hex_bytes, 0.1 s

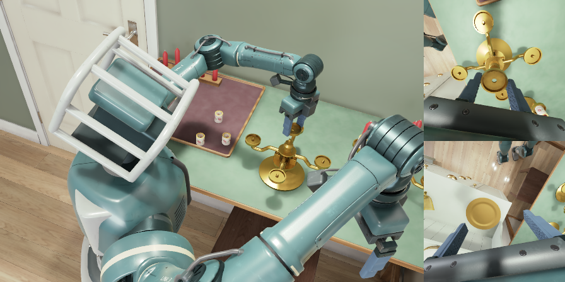R 247 567 356, 0 100 0, -20 0 98, 110. L 275 828 882, 0 100 0, 76 0 65, 49. Base. Camera 1040, 3 71 70, 100 -4 0

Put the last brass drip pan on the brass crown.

8008008008008008000008037FF87D8017E27FF995800800800
